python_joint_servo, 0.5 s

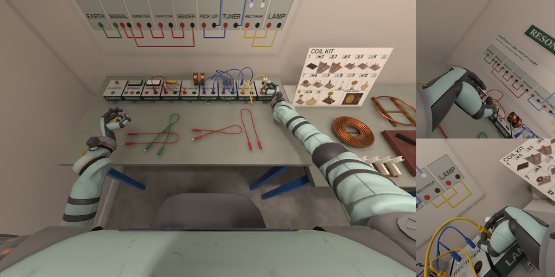R joints 44 33 -37 43 46 17 84, 716 -289 83, 70 71 -10, 71 -70 1, 0, tips 14 30 89, 16 47 91, 6 38 53. L joints -15 24 4 131 15 -23 112, 434 291 199, 76 -65 0, -65 -76 0, 11, tips 15 -23 90, 14 -57 91, 5 -37 62. Torso joints 285. Base. Head 0 55. Camera 106 0 577, 50 0 -87, 0 -100 0
right.servo_j([0.772, 0.572, -0.640, 0.744, 0.795, 0.300, 1.470])
right.gripper.move(0.000)
right.move_thumb(0.014, 0.030, 0.089)
right.move_index(0.016, 0.047, 0.091)
right.move_middle(0.006, 0.038, 0.053)
left.servo_j([-0.259, 0.418, 0.069, 2.279, 0.264, -0.406, 1.952])
left.gripper.move(0.011)
left.move_thumb(0.015, -0.023, 0.090)
left.move_index(0.014, -0.057, 0.091)
left.move_middle(0.005, -0.037, 0.062)
torso.move(0.285)
base.move(0.000, 0.000, 0.000)
head.move(0.001, 0.962)

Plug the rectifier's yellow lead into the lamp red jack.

right.servo_j([0.770, 0.559, -0.630, 0.739, 0.794, 0.296, 1.457])
right.move_thumb(0.019, 0.048, 0.079)
right.move_index(0.020, 0.028, 0.076)
right.move_middle(0.006, 0.037, 0.054)
left.gripper.move(0.012)
left.move_thumb(0.014, -0.023, 0.090)
head.move(0.000, 0.960)
